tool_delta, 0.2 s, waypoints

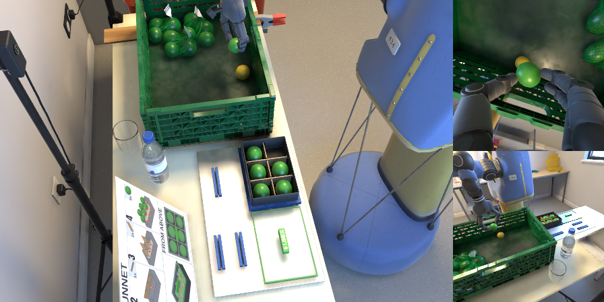R 0 1085 1183, 9 99 -7, -39 10 91, 47, tips 0 -32 176, 15 30 177, -15 45 178. Camera 1250, -3 83 56, 100 3 0

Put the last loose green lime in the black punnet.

R505455471498505492485t500506498i500490498m500500500
